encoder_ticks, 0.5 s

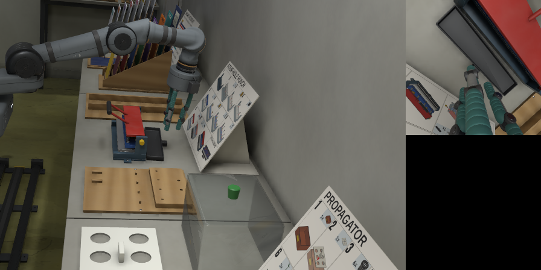R joints -28 19 66 32 -30 109 65, 663 174 77, -14 7 -99, -99 2 14, 40. Torso joints 711. Base. Camera 384 -1639 742, 20 91 -35, 98 -17 12
1733,2259,2797,2414,1710,3284,2791,40,711,0,0,2048

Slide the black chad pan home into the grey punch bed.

1771,2176,2901,2268,1648,3354,2822,40,711,0,0,2048
